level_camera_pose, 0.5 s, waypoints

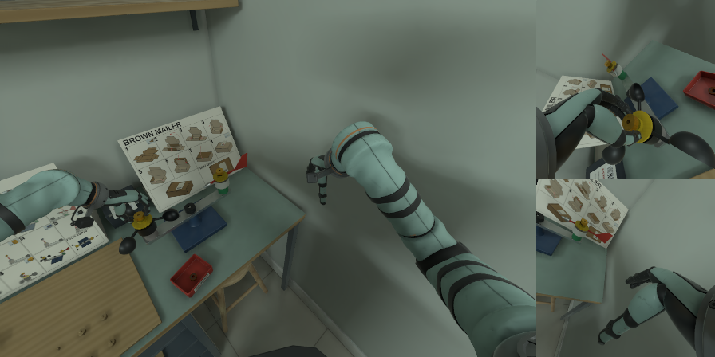R 124 383 385, 0 100 -1, -18 1 98, 81, tips 13 -10 103, 18 89 104, 3 90 105. L -365 500 377, -2 100 -1, -63 -2 -77, 27, tips 13 -20 104, 20 -59 105, 5 -60 105. Base. Camera 686, 1 68 73, 100 -1 0
R531596346500600499482501598081t500500500i500500500m500500500 L409625344498600499437498423027t500500500i500500500m500500500 B500500500

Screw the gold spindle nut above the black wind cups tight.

L409625345500600499531499405029t500501500m501500500
